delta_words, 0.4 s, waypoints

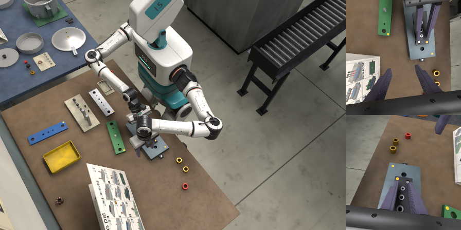R -32 1389 691, 41 73 -55, -80 0 -60, 28. L -47 1270 558, 0 100 0, 80 0 60, 67. Base. Camera 1453, 6 86 51, 100 -7 0

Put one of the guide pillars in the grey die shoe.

R up 7 away 1 tipaway 0 close 3 L left 4 up 4 away 2 B500500500
